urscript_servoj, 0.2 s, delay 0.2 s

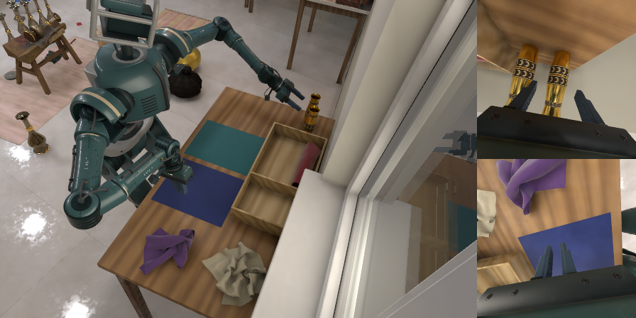R joints 78 63 -87 142 70 -89 -7, 319 -210 120, 17 -2 -99, -98 8 -17, 16. L joints 66 78 -90 95 17 -22 76, 575 469 106, 86 6 -50, -7 100 1, 74. Torso joints 369. Base. Camera 711 -791 1102, -20 62 -76, 92 38 6
servoj([1.3583, 1.0993, -1.5208, 2.4732, 1.2291, -1.5448, -0.1161]) # right
rq_move(218) # right
servoj([1.1553, 1.3542, -1.5754, 1.6613, 0.2901, -0.3868, 1.3265]) # left
rq_move(84) # left
set_torso([0.369])
set_base([0.000, 0.000, 0.0000])

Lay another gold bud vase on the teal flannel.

servoj([1.3563, 1.0987, -1.5226, 2.4727, 1.2257, -1.5435, -0.1156]) # right
servoj([1.1724, 1.2397, -1.6172, 1.4910, 0.2660, -0.3206, 1.3655]) # left
set_torso([0.370])
